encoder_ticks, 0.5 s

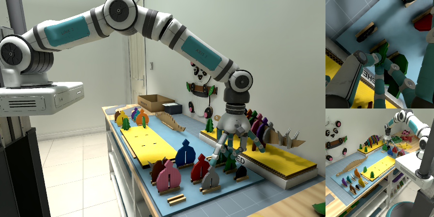R joints 12 65 59 0 56 -119, 737 -143 77, -1 0 -100, -28 96 0, 2, tips 0 -9 145, 108 -35 133, 6 7 146, -6 7 146, -108 -35 133. Torso joints 750. Base. Camera 435 -670 371, 12 97 -22, 99 -13 -1
2185,2792,2723,2048,2682,699,2,0,-9,145,108,-35,133,6,7,146,-6,7,146,-108,-35,133,750,0,0,2048

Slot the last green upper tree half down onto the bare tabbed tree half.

2186,2770,2732,2048,2695,699,6,0,12,131,97,-32,141,-7,-10,133,6,-9,132,-96,-31,141,750,0,0,2048
